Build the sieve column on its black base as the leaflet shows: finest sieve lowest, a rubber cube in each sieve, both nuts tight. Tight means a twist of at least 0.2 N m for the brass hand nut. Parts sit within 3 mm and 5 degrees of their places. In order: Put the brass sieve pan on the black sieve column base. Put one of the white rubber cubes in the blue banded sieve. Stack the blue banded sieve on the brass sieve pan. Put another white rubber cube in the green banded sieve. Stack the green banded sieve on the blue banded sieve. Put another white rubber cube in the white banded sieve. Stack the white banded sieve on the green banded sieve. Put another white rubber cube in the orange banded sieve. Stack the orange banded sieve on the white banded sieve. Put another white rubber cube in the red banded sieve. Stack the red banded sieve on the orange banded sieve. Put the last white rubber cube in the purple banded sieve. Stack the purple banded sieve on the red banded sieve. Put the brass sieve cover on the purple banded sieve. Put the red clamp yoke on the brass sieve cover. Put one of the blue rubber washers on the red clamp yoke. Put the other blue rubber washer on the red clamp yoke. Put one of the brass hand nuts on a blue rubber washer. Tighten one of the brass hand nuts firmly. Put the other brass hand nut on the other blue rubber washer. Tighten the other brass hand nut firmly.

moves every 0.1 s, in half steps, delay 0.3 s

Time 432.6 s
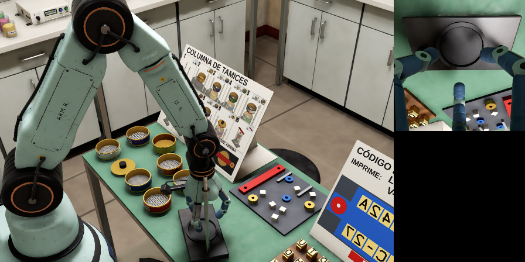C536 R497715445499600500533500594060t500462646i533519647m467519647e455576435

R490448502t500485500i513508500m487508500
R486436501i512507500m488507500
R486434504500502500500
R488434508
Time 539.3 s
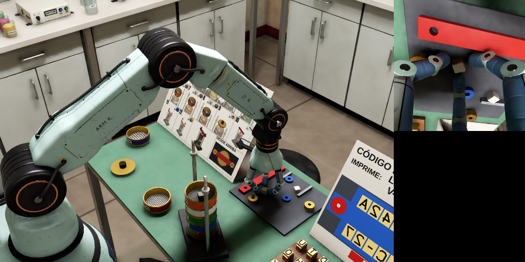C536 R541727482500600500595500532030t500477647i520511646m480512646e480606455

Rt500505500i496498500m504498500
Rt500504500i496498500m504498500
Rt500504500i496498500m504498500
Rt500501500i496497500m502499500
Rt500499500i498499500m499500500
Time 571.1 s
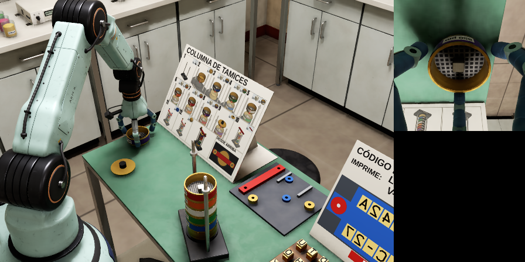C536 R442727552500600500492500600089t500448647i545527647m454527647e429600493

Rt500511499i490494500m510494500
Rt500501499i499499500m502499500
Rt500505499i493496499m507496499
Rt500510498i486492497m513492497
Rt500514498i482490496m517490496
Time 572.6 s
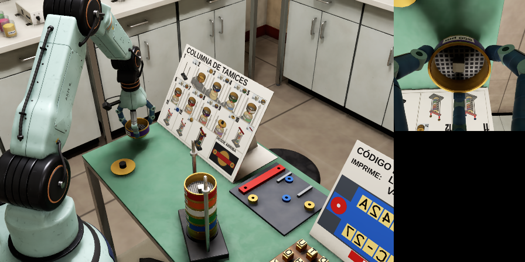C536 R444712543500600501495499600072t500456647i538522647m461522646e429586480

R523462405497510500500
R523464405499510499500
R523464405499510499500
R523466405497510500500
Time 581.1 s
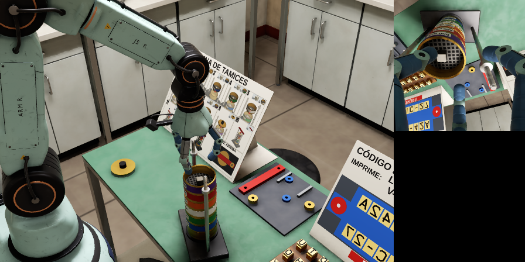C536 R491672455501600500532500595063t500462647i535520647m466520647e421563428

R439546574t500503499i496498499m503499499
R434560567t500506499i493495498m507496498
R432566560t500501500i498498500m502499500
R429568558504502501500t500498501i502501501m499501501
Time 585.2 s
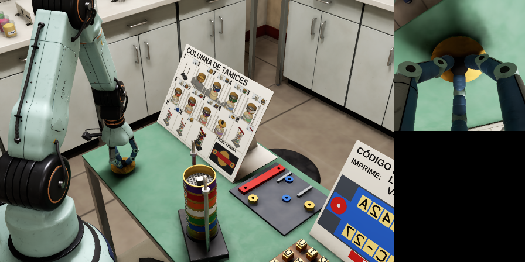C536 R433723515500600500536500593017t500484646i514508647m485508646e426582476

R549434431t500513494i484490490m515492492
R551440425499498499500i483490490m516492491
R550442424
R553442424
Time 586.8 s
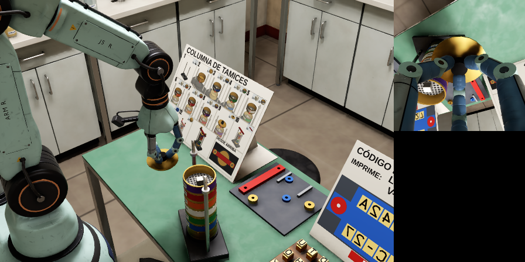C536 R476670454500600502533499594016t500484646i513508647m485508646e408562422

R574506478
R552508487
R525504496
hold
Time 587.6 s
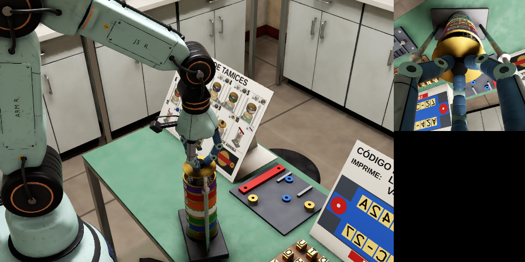C536 R495669446500600500533500595016t500484646i513508647m485508646e421563426

R499532501
R499522499t500510496i487492493m512494494
R499512499t500503499i496497498m504498498
Rt500499500i501501500m499500500
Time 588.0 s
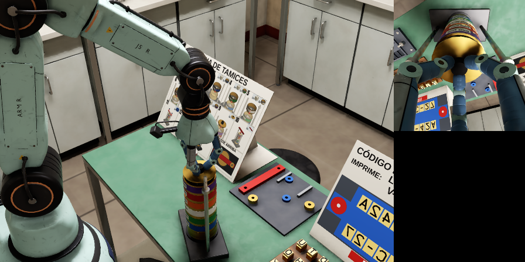C536 R495673446500600500533500595016t500484646i513508647m485508646e423563427

Rt500497500i503502500m497502500
Rt500495500i504502500m496502500
Rt500490500i510506500m491505500
Rt500492500i508504500m494504500
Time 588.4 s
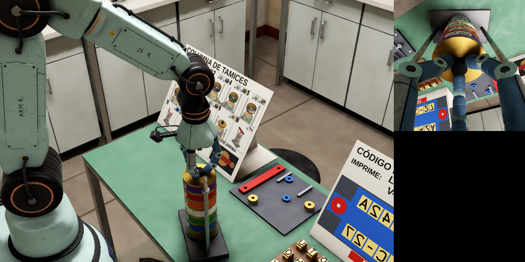C536 R495675446500600500533500595019t500482647i515509647m484509647e424564427

Ri505503499
hold
hold
hold
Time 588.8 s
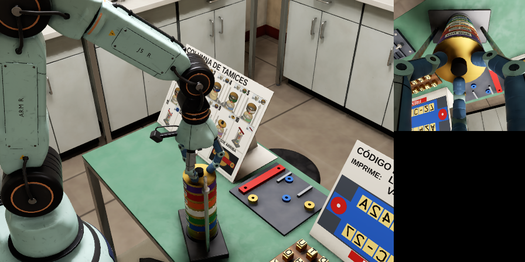C536 R495676446500600500533500595038t500473647i523514647m477513646e424564427

hold
R504474501500498500500
R513452504500494500500t500494499i505503500m495503500
R537462507500484500500t500493499i506503500m494503500
R564484512500472500500t500495500
R575504522500466500500
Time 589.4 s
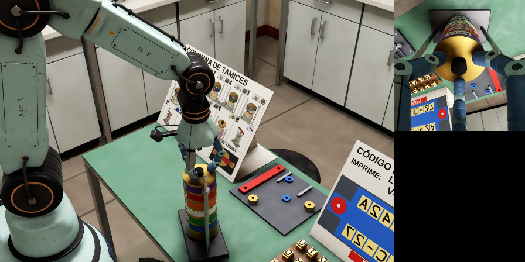C536 R496672446500600500531500595039t500472647i524514646m476514646e423563427

R571518532500464500500
R560536544503466500500
R554554554506468500500
R544566561506472500500
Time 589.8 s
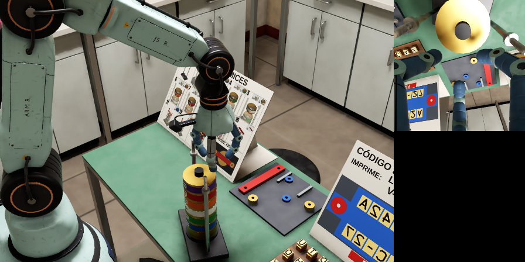C536 R507669449500600500514500599051t500466646i529517646m471517646e431565429

R539570565507474498500
R537570563507474498500
R537570560508472500500
R541570562507472501500
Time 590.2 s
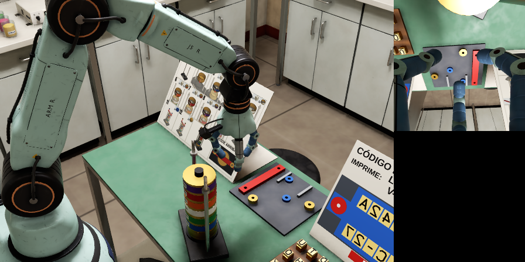C536 R519681462499600503488497599052t500466647i530517646m471517646e451574437

R544568561507472501500
R544566561507470501500
R543564563506472500500
R540560560504474498500
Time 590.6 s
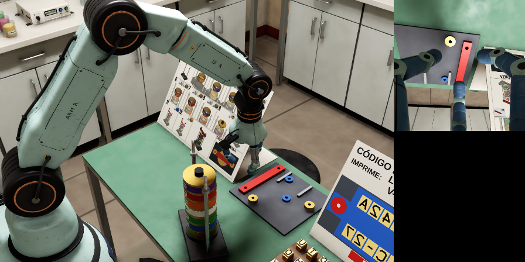C536 R527695474497600507470492595052t500466647i530517646m471517646e461582443

R533554556503478500500
R525546550503482500500
R521538540503486500500
R511522523501492499500
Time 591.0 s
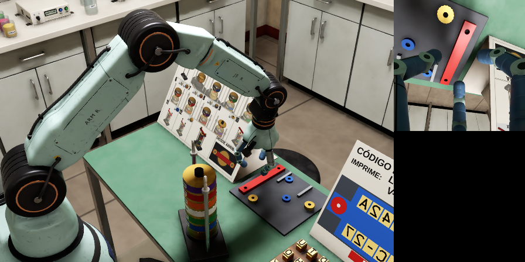C536 R537710488494599509449489585052t500466647i530517646m471517646e476599454

R503508508501496499500
hold
R500498500
R500502500
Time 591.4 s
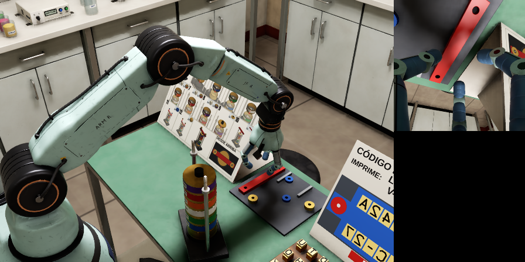C536 R540717495492599509442488580052t500466647i530517646m471517646e479606457

R500524500
R500544500
R503544500
R501536499
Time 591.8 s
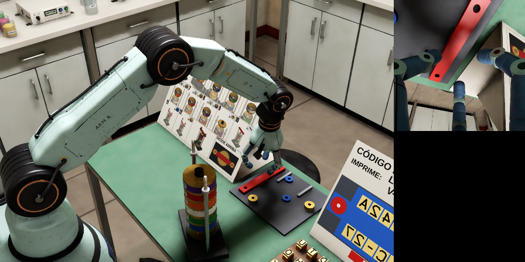C536 R540717496493599510441488580052t500466647i530517646m471517646e479606457

R500528500
R500522500
R500512500
hold
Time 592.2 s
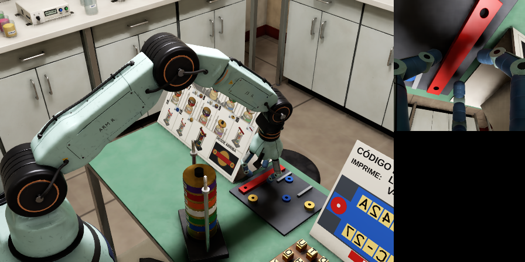C536 R540726495492599510441488580052t500466647i530517646m471517646e482612458

hold
Rt500505500i495498500m505497500
Rt500511500i490495500m510494500
Ri490494500m510494500
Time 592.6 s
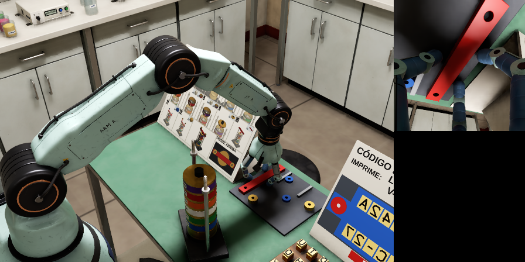C536 R540728495493599510441488580051t500467646i530517646m471517646e482612459

Rt500510500i490494500m510495500
Rt500500499i499499499m503498499
Rt500503498i496497497m505496497
Rt500506497i495495496m505494496
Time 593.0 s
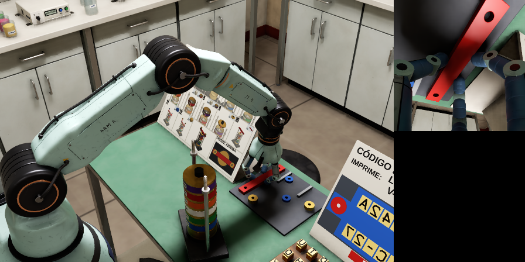C536 R540728495493599510441488580032t500476647i520513647m480513647e482612459

Rt500506498m506495496
Rt500508498i494495498m507495497
hold
Rm504495498
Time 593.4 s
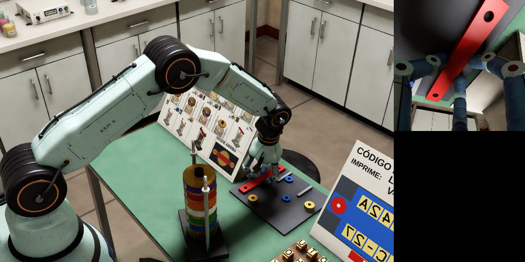C536 R540728495493599510441488580028t500475646i518512645m483512645e482612459

hold
R499500501
R499488501
R500468500500502500500
R498442496500506500500t500508497i497496498m503495498
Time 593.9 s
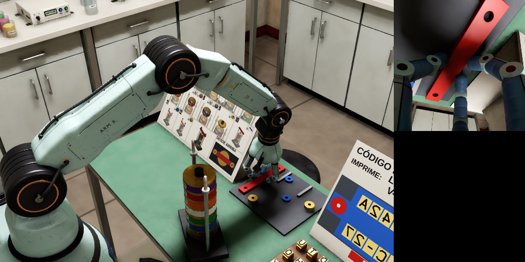C536 R540728495493599510441488580025t500476646i515511645m486511644e482612459

R494424489500510500500
R488428478500522500500
R483442471500532500500
R481452467500538500500
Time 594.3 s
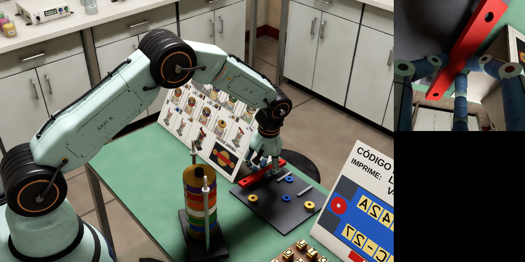C536 R540719495493599510444488582023t500477646i514511644m487511644e480608458

R481456467500538500500
R480456468500538500500
R479456470499538501500
R479456473500536503500
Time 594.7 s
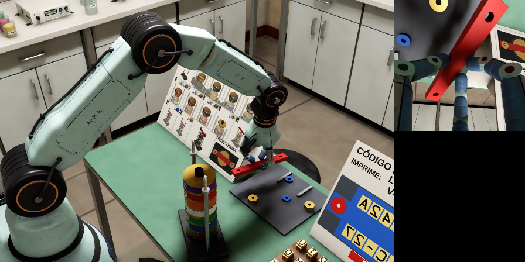C536 R536706488497599512468488594022t500477646i514511644m487511644e472594451

R479458473501538501500
R477458474500538500500
R478460477499538501500
R475460480499538501500
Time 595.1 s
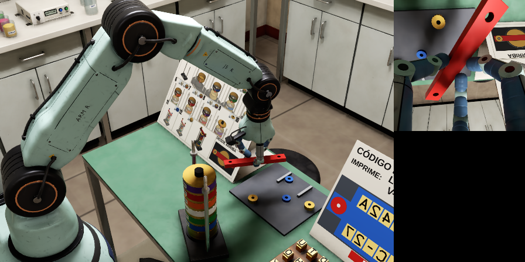C536 R532697482499599513493487599022t500477646i514511644m487511644e466587447

R472460480500538500500
R472462480500536500500
R473462479500536500500
R472462477499538501500
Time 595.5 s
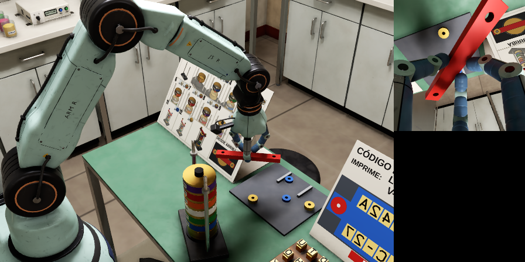C536 R527689477503599512522488597022t500477646i514511644m487511644e458579443

R471464479499538501500
R469464478500538500500
R468464476500538500500
R469466475500536500500
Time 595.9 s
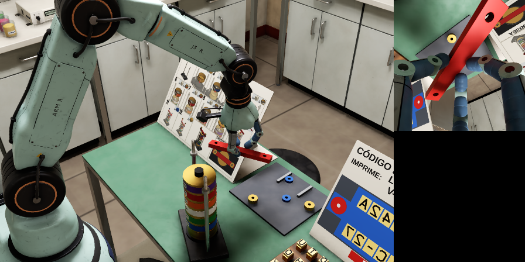C536 R520679472507599510551488585022t500477646i514511644m487511644e446572438

R469466475500536500500
R467466473501538501500
R467468473500538503500
R466468475499538501500
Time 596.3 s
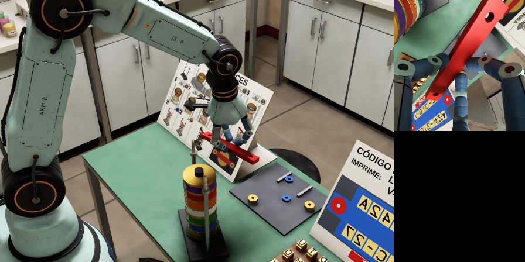C536 R514673467509599508570487570022t500477646i514511644m487511644e438568434

R466466475500538500500
R466466475500538500500
R468468476499536501500
R474472482499530501500
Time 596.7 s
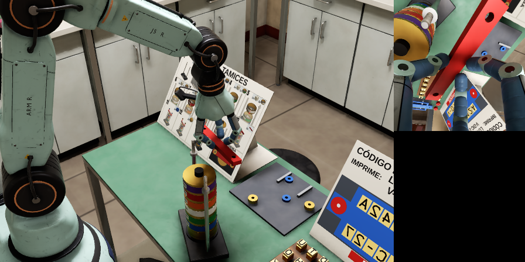C536 R506664461511599506589487543022t500477646i514511644m487511644e425564429

R479478484500524500500
R488488492500514500500
R496494496
hold
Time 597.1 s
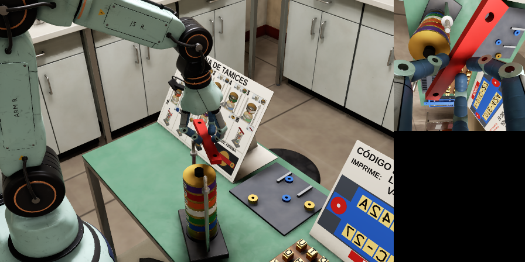C536 R500658456512599503597487521022t500477646i514511644m487511644e417562426

hold
R490500478501498493500
R481498456504498487500
R476500452505498486500
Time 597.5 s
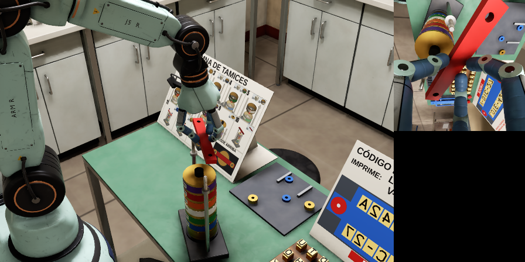C536 R500658456512599502597488519022t500477646i514511644m487511644e416562425

R482508463504498487500
R492516482501498493500
R500520494
R501520499
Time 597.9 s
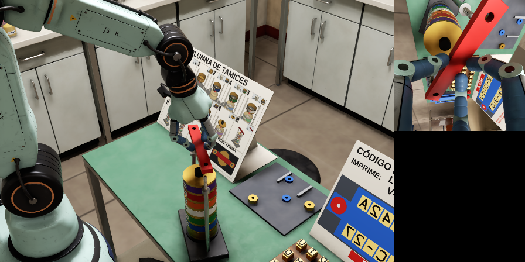C536 R497658448521598505596478520022t500477646i514511644m487511644e407562422

R500516500
R497510500
hold
R500500500
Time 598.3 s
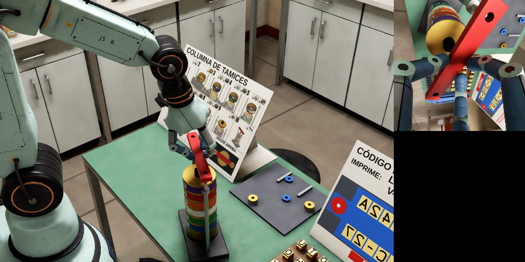C536 R496662446523597506595477521022t500477646i514511644m487511644e406562422

hold
R500502500
R500518500
R500532500
R500536500
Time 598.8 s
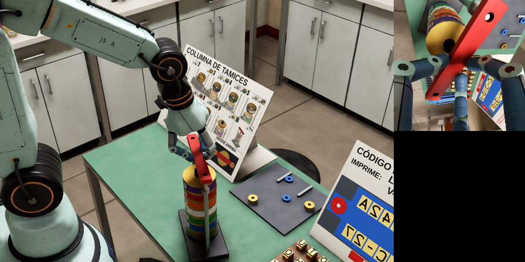C536 R496663446523597506595477521022t500477646i514511644m487511644e406562422

R500528500m503495498
R500516500t500504499i502498500m499498500
Rt500496500i509502502m491502502
Rt500491500i514505502m485505502
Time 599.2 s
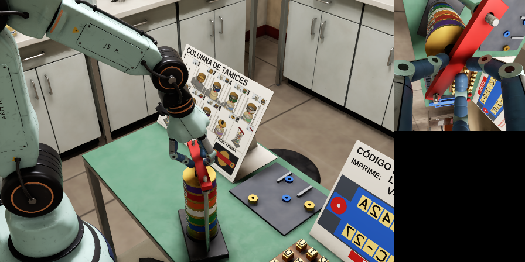C536 R496670446522597505595477521022t500477646i514511644m487511644e410562423

Rt500490500i514506502m485506502
Rt500494500
Ri504502500m497502500
Ri501500500
